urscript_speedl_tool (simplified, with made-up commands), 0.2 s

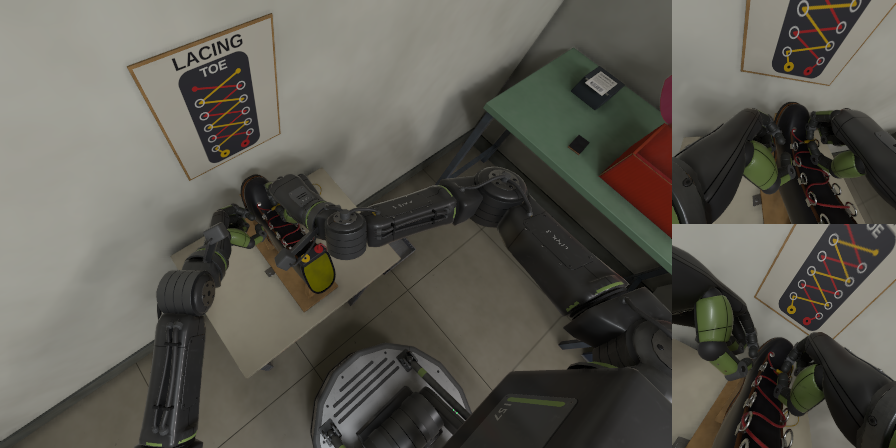R -59 630 330, -30 91 27, -56 -40 73, 0, tips 19 37 106, 19 53 109, 6 44 66, -10 42 58, -21 40 53. L -91 630 287, 70 58 43, 61 -15 -78, 5, tips 18 -32 107, 18 -62 108, 6 -43 74, -10 -40 66, -22 -39 59. Base. Camera 800, 10 90 42, 99 -11 0

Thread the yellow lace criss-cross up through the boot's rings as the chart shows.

right: speedl(in_tool([0.007, 0.001, -0.010, 0.07, -0.26, -0.15]), a=5)
right: rq_move(255)
right: set_thumb([0.000, 0.000, 0.000])
right: set_index([0.000, 0.000, 0.000])
right: set_middle([0.000, 0.000, 0.000])
right: set_ring([0.000, 0.000, 0.000])
right: set_little([0.000, 0.000, 0.000])
left: speedl(in_tool([0.001, 0.000, 0.001, 0.00, 0.00, 0.00]), a=5)
left: rq_move(241)
left: set_thumb([0.000, 0.000, 0.000])
left: set_index([0.000, 0.000, 0.000])
left: set_middle([0.000, 0.000, 0.000])
left: set_ring([0.000, 0.000, 0.000])
left: set_little([0.000, 0.000, 0.000])
set_base([0.000, 0.000, 0.00])
